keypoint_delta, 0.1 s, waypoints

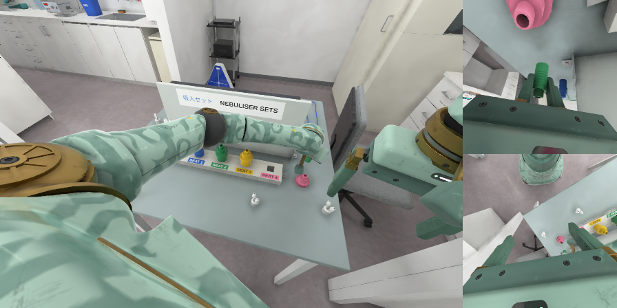R 216 246 114, 0 100 0, -85 0 53, 110. L 311 508 455, 44 79 43, -69 -1 72, 25. Base. Head 39 48. Camera 576, 0 74 67, 100 0 0

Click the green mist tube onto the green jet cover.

R498500501501499500501500500 L405456473536500470510499472
